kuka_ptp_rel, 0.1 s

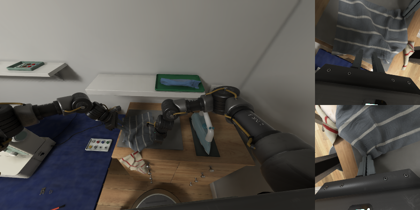R joints 77 13 -103 103 -61 -17 -87, 442 -15 892, 4 27 -96, 99 -15 0, 2. L joints 79 42 -99 97 -50 3 -120, 538 184 935, 8 -47 -88, -99 -12 -3, 26. Torso joints 826. Base. Head -5 45. Camera 131 -7 1524, 70 -6 -71, -9 -100 0

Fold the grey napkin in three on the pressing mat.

R: PTP_REL {A1 -0.01, A2 0.05, A3 0.00, A4 -0.01, A5 0.03, A6 0.02, A7 -0.06}
R: GRIP(2.8)
L: PTP_REL {A1 -1.53, A2 -0.51, A3 -0.13, A4 -0.77, A5 1.30, A6 -0.44, A7 -0.60}
